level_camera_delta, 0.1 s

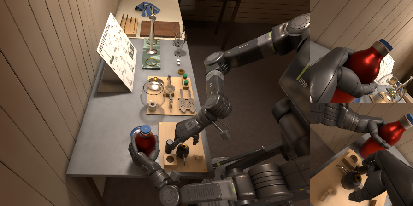R 148 693 405, 1 100 0, -96 1 -27, 55, tips 15 -1 125, 15 95 126, 6 44 74, -10 40 66, -21 39 60. L -9 648 405, 4 2 100, 97 22 -4, 54, tips 30 -11 123, 22 -86 125, 4 -75 128, -12 -80 121, -27 -90 109. Base. Camera 762, 3 74 67, 100 -4 0

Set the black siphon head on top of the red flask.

R500518501500504500496t500503500i500497500m500500500r500500500l500500500 L501512497501500498485t491454487i499524498m501525492r500504500l500502501 B500500500
